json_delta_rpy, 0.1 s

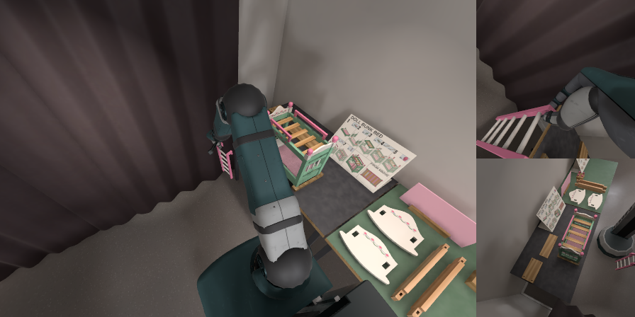R 678 -82 322, 8 -29 -95, 97 25 0, 0, tips 15 35 124, 17 55 126, 7 44 64. Base. Camera 5 139 1050, 57 -29 -77, -45 -89 0

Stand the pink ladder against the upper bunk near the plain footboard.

{"arm": {"thumb": {"thumb_x": -0.5, "thumb_y": -2.0, "thumb_z": 0.4}, "index": {"index_x": -0.5, "index_y": 1.9, "index_z": 0.4}}, "base": {"forward": -12.3, "left": 0.0, "turn_left": 0.2}}
